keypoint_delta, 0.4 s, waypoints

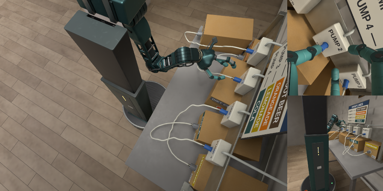R 316 707 368, 88 34 -34, -16 -46 -87, 62, tips 0 -40 153, 34 19 152, -34 20 152. Base. Camera 1028, -11 94 33, 99 11 0

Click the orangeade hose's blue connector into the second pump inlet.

R449487481512479524517472517t500500500i500500500m500500500 B500500500
